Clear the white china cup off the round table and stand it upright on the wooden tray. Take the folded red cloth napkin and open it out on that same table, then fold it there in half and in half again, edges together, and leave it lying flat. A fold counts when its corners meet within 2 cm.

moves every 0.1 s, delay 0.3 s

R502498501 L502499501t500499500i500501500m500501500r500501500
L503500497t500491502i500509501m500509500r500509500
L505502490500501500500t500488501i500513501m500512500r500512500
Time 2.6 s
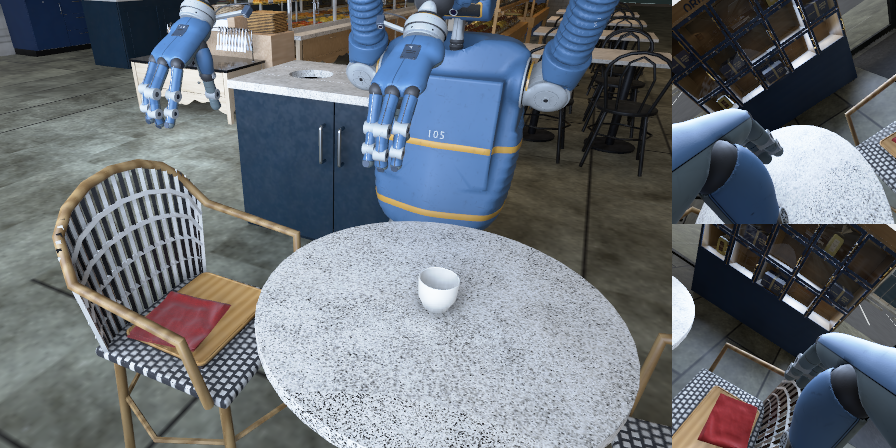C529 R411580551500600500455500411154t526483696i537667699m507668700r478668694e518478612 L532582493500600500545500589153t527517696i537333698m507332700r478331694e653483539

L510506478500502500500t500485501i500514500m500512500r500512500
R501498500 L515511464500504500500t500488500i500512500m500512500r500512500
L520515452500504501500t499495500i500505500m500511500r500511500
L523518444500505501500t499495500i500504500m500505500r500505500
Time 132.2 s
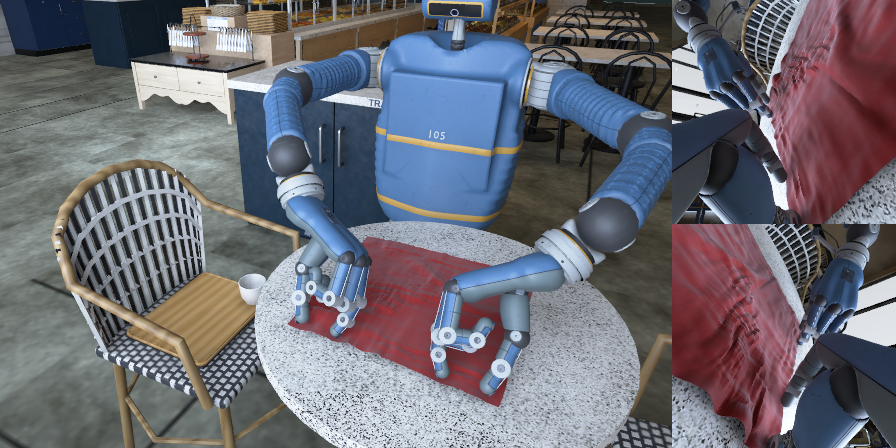C529 R496642422475586455585497448028t525537698i527612700m511570620r481565607e475569573 L555642390473580447591503459027t525462698i527388700m511430619r482435607e667576493

R498474510501511495500t498498500 L506474504506489502500t499502500e503492501
R498480508502515493500t496496501e500488501 L506480503508484503500t497503500
R498488505503519492500t496495501e505488499 L504488502509480503500t497503500
R498494504503521492500e508488496 L502493501510478503500t498502500
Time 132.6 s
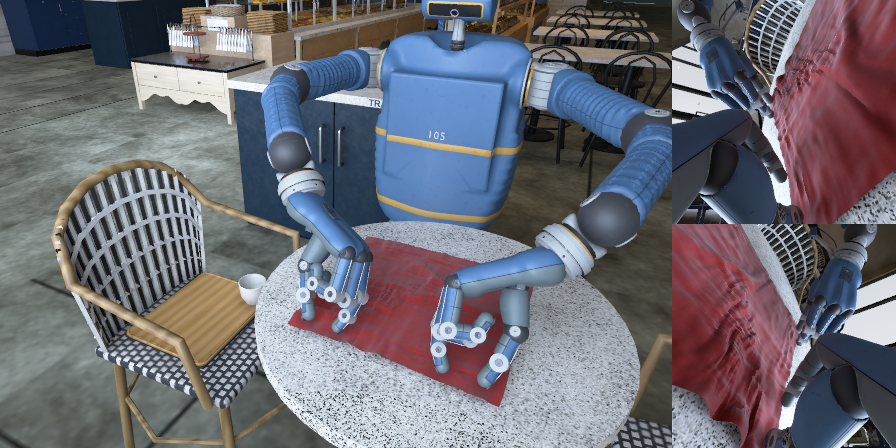C529 R497639423476586455584495446021t531544697i527612700m511570620r481565607e473566575 L556638391473581448592505461023t530458698i527388700m511430619r482435607e669573493

R498495504503522492500 L502495501510478503500
R498494504503523492500 L503493500510478503500
R498494505503523491500 L504493501510478503500t499500500
R498495504503522491500 L504494501510478503500
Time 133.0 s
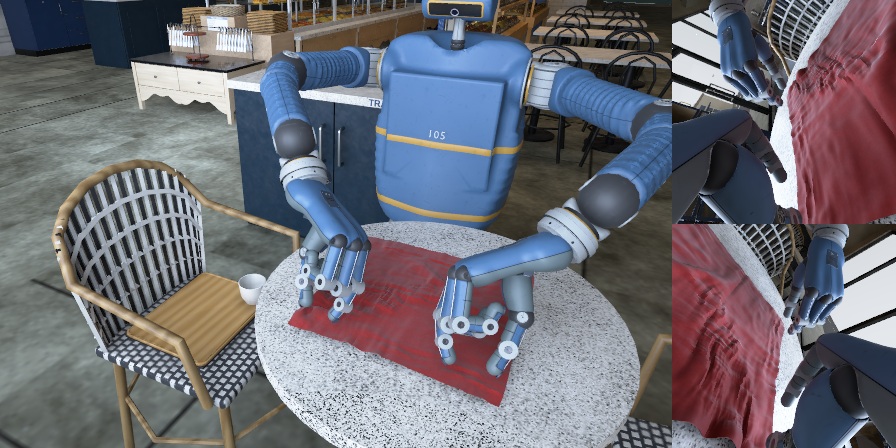C529 R496634425475589462572491431026t527539698i527612700m511570620r481565607e471559576 L558634391481585451597510480026t527461698i527388700m511430619r482435607e673568493

R497495505503522491500 L504494500510477503500
R497495505503522492500 L503495500510477503500
R497496505503523492500 L504495500510477503500
R496496505503523492500e523492489 L504495501510478503500
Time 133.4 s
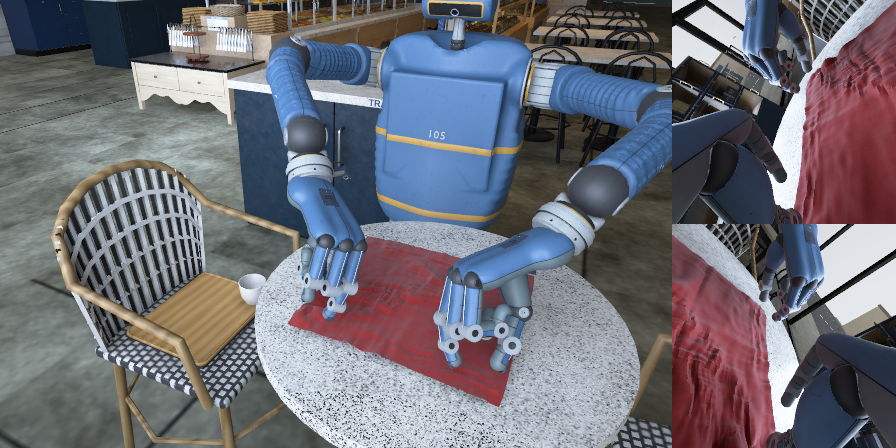C529 R496634426476593472552488415026t527539698i527612700m511570620r481565607e474550576 L559633391490590458599514506026t527461698i527388700m511430619r482435607e674561494

R496496505503523492500 L504496501510478503500
R495496505503523492500 L505496500510478503500
R496496505503522492500 L505496499510478502500e476487502
R496497505504522492500 L505496499509478502500e475489501
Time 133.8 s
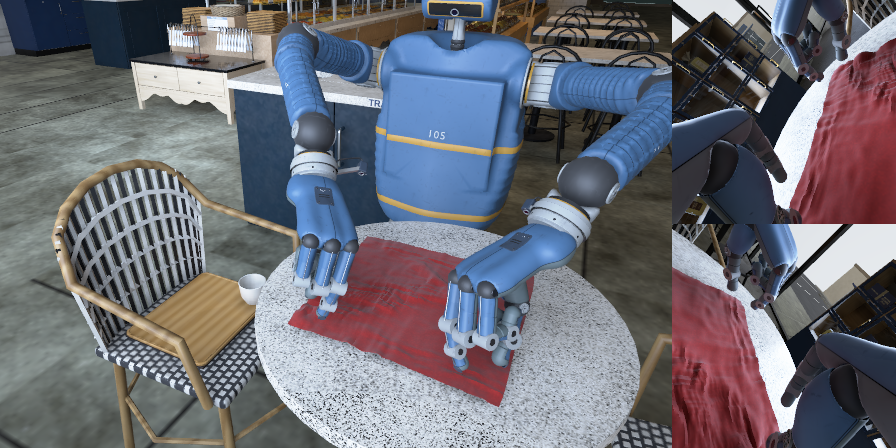C529 R495633428480596481528487405026t527539698i527612700m511570620r481565607e480542575 L561633391496595468593515533026t526461698i527388700m511430619r482435607e671552495

R496497504504522492500 L505496499510477502500e474491502
R496498505504522492500 L505496499509477502500e473493501
R496499505503523492500 L505497499510477502500
R496499504503523493500 L504498500510477502500
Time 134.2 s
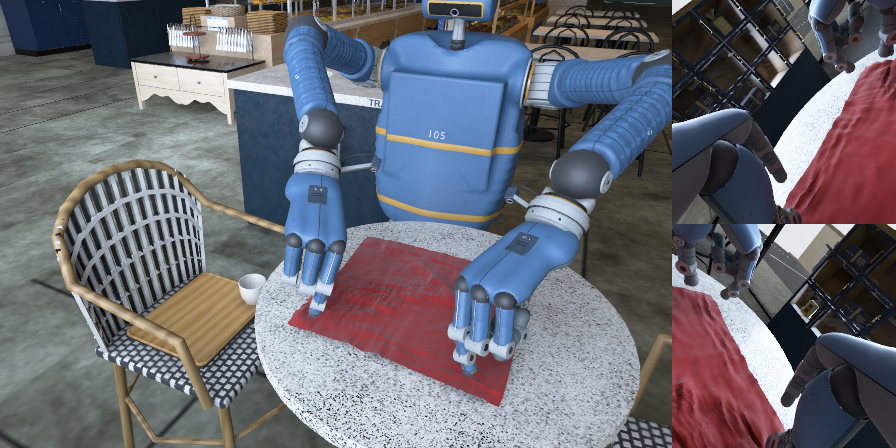C529 R494633429486598489502489401026t527539698i527612700m511570620r481565607e486537574 L563633391499598479582513556026t526461698i527388700m511430619r482435607e667545496

R496499504503521493500 L504499500509478502500
R497500504503519494500 L503499500508480502500
R497506505502514495500 L503504500506485501500
R498516506 L503514501504491500500
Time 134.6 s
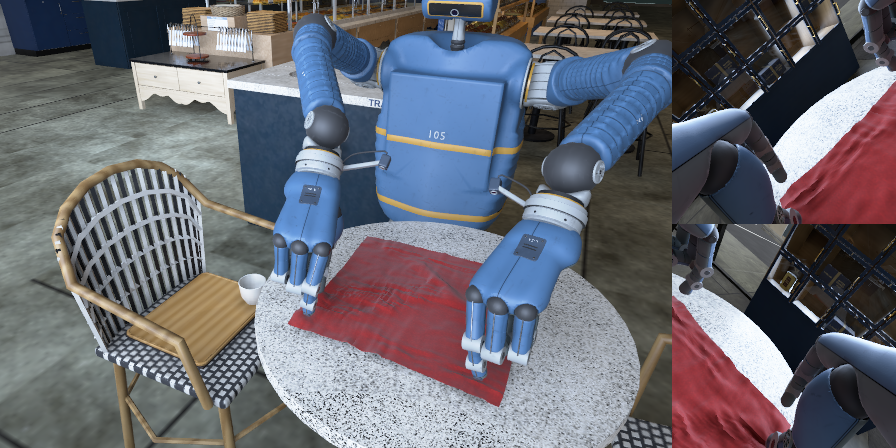C529 R493633430494600496476494403026t527539698i527612700m511570620r481565607e491536572 L565633391500600491565507576026t526461698i527388700m511430619r482435607e661540497

R498522505501504499500 L504521501
R498522504 L503523502
R499518503 L501518502
R500512502 L500513503
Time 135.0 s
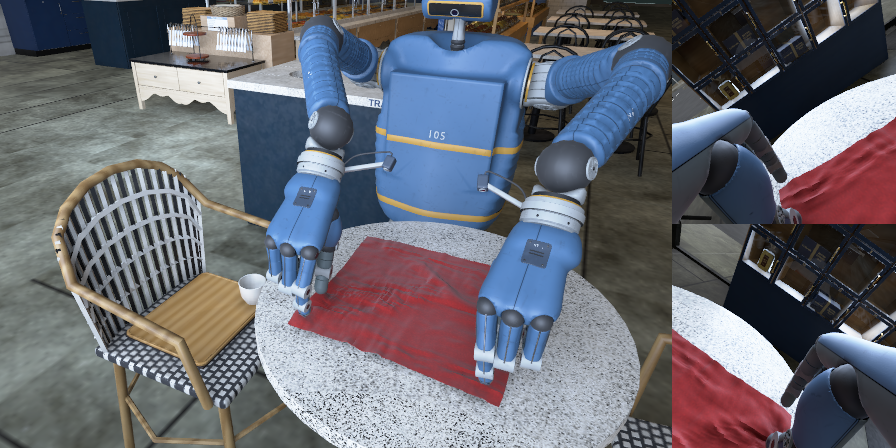C529 R492635431500600499459499409026t527539698i527612700m511570620r481565607e495538570 L565634390499600499549501587026t526461698i527388700m511430619r482435607e656539498

R500507502 L500508503
L500505503
L500505502i500501500
hold
